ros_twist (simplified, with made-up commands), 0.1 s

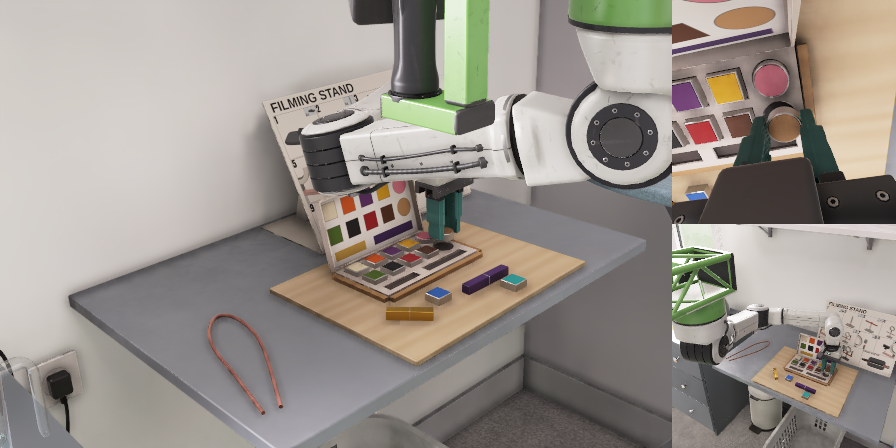R 794 -227 52, 0 0 -100, 4 -100 0, 31. Base. Camera -84 725 609, 72 -58 -39, -65 -76 -5

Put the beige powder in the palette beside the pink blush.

twist: {linear: {x: -0.003, y: 0.007, z: -0.021}, angular: {x: 0.00, y: 0.00, z: 0.00}}
gripper: {position: 0.026}
cmd_vel: {linear: {x: 0.000, y: 0.000}, angular: {z: 0.00}}
